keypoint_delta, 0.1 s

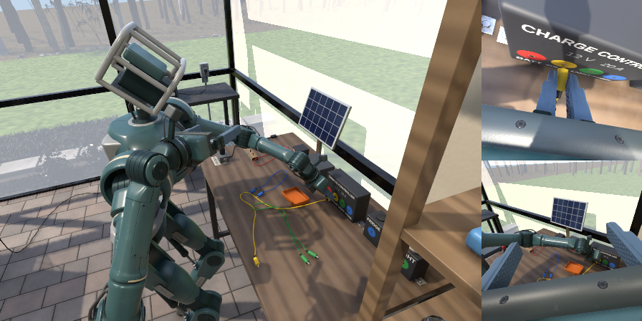R -77 291 615, 53 7 84, 84 -18 -51, 110. L 306 717 870, 61 79 2, 31 -22 -92, 13. Base. Camera 1575, -3 52 85, 100 6 0

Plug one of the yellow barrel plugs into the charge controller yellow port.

R501500500 L507501504498501513506496490 B500500500
